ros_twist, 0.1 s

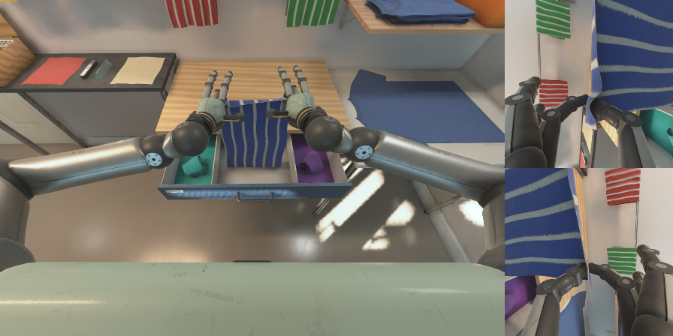R 621 -104 1072, 93 21 -31, 31 1 95, 0, tips 0 -8 143, 23 78 145, 0 4 143, -23 78 145. L 619 89 1059, 93 -21 -31, -32 0 -95, 0, tips 0 7 142, 23 -78 145, 0 -5 144, -23 -78 145. Base. Head 0 57. Camera 124 0 1451, 54 0 -84, 0 -100 0

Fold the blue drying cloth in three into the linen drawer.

right_twist: {linear: {x: 0.000, y: 0.000, z: 0.000}, angular: {x: 0.00, y: 0.00, z: 0.00}}
right_gripper: {position: 0.000}
right_thumb: {thumb_x: 0.000, thumb_y: 0.000, thumb_z: 0.000}
right_index: {index_x: 0.000, index_y: 0.000, index_z: 0.000}
right_middle: {middle_x: 0.000, middle_y: 0.000, middle_z: 0.000}
right_ring: {ring_x: 0.000, ring_y: 0.000, ring_z: 0.000}
left_twist: {linear: {x: 0.000, y: 0.000, z: 0.000}, angular: {x: 0.00, y: 0.00, z: 0.00}}
left_gripper: {position: 0.000}
left_thumb: {thumb_x: 0.000, thumb_y: 0.000, thumb_z: 0.000}
left_index: {index_x: 0.000, index_y: 0.000, index_z: 0.000}
left_middle: {middle_x: 0.000, middle_y: 0.000, middle_z: 0.000}
left_ring: {ring_x: 0.000, ring_y: 0.000, ring_z: 0.000}
cmd_vel: {linear: {x: 0.000, y: 0.000}, angular: {z: 0.00}}
head: {pan: 0.00, tilt: 0.00}
